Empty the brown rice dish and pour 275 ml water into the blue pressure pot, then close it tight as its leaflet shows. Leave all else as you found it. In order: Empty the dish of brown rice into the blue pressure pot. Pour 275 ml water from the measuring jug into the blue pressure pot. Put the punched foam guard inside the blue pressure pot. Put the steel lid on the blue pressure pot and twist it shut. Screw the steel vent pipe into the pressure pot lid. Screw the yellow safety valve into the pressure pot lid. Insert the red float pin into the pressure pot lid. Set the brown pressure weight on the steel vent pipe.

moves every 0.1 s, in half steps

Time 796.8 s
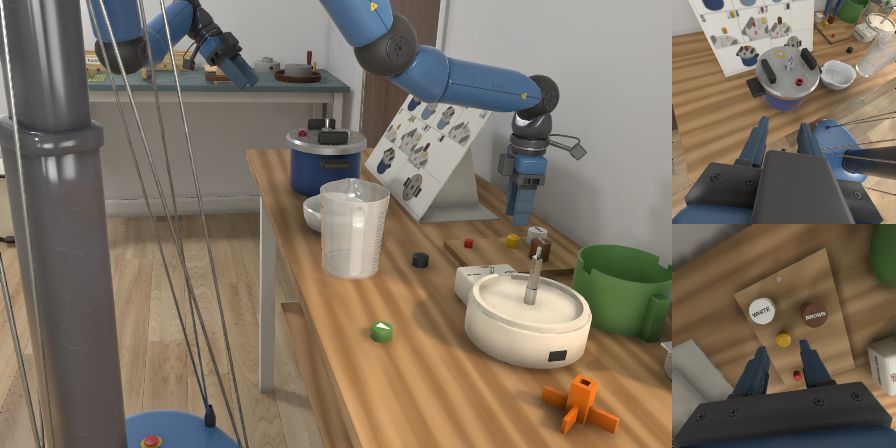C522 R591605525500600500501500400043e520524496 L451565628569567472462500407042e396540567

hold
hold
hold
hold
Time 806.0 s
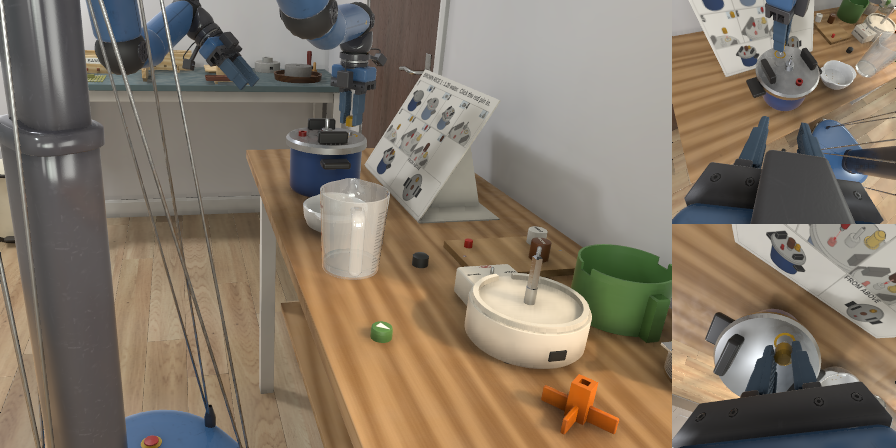C522 R513582612500600500582500443024e489515536 L451565628569567472462500407042e396540567

hold
hold
hold
hold
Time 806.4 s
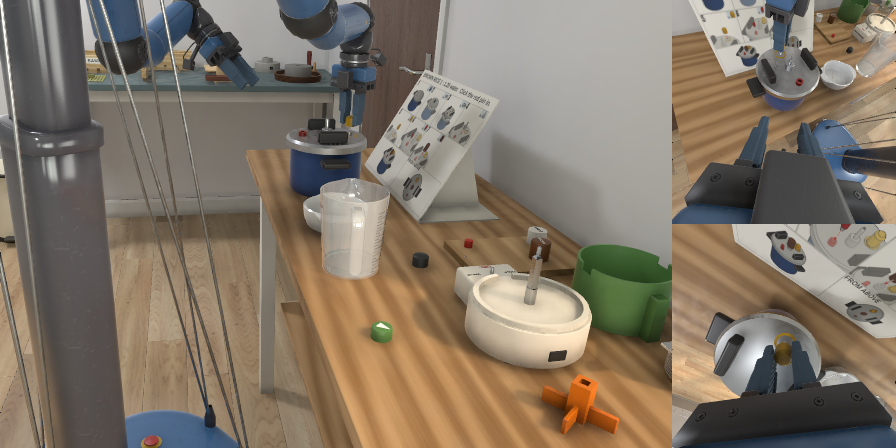C522 R513582612500600500582500443024e489515536 L451565628569567472462500407042e396540567

hold
hold
hold
hold
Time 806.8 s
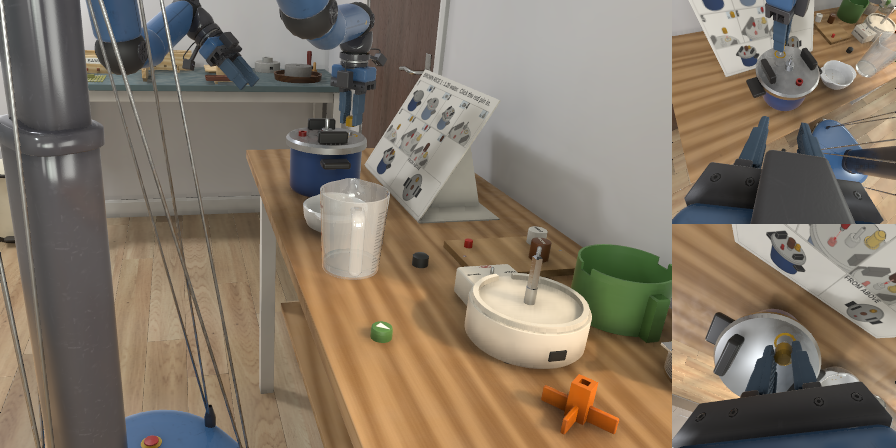C522 R513582612500600500582500443024e489515536 L451565628569567472462500407042e396540567

hold
hold
hold
hold
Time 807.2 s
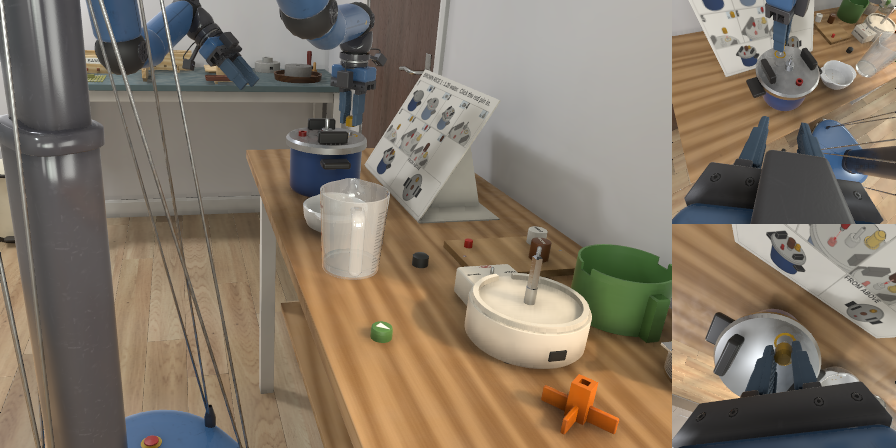C522 R513582612500600500582500443024e489515536 L451565628569567472462500407042e396540567

hold
hold
hold
hold
